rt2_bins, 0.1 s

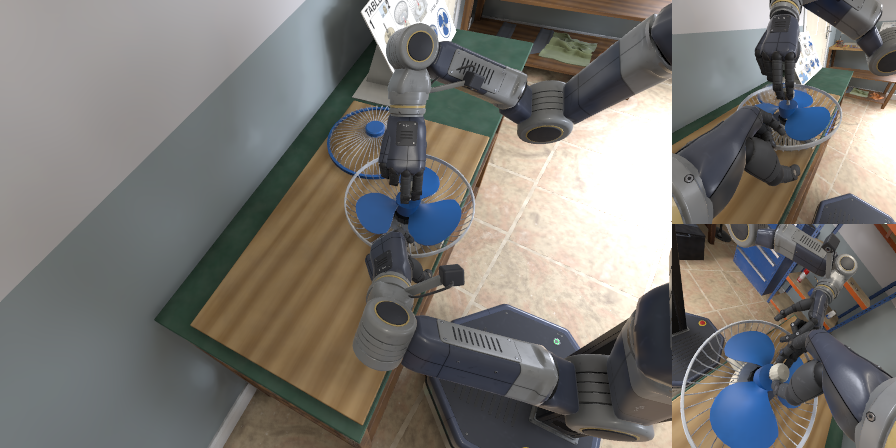R 414 -16 188, 0 1 -100, -35 94 1, 25, tips 15 26 124, 24 65 125, 6 66 125, -10 43 56, -22 41 51. L 351 92 148, -27 -54 -80, -76 62 -17, 35, tips 15 -12 124, 15 -81 126, 6 -43 74, -10 -40 66, -21 -39 59. Base. Camera 270 417 757, 34 -44 -83, -87 -48 -10

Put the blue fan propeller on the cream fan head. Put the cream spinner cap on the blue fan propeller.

0 128 128 127 128 128 128 229 128 128 128 128 128 128 128 128 128 128 128 128 128 128 128 128 128 128 128 128 128 177 128 126 128 128 130 128 128 128 128 128 128 128 128 128 128 128 128 128
